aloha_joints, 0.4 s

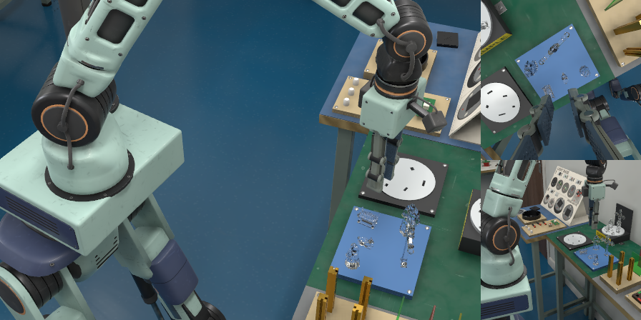R joints -26 26 9 101 -5 53 40, 442 260 190, 0 0 -100, -7 -100 0, 26. Torso joints 388. Base. Camera 731 -580 1034, -41 60 -69, 83 55 -2
[-0.445, 0.449, 0.151, 1.770, -0.084, 0.926, 0.701, 0.19, 0.388, 0.000, 0.000, 0.000]

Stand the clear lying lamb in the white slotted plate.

[-0.447, 0.472, 0.147, 1.795, -0.089, 0.878, 0.704, 0.19, 0.388, 0.000, 0.000, 0.000]
